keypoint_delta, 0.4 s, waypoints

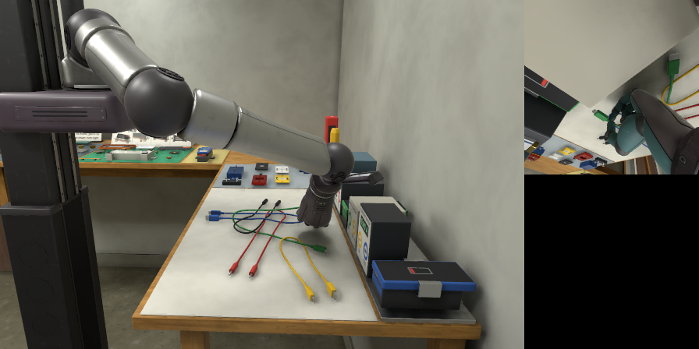R 132 330 873, -9 24 97, -6 97 -24, 0, tips 17 37 107, 19 51 108, 7 44 63, -10 43 56, -22 42 51. Base. Camera 377, 0 27 96, 100 0 0

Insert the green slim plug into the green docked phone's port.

R525500499498501500498501499t501506497i501494496m499500500r500501500l500500500
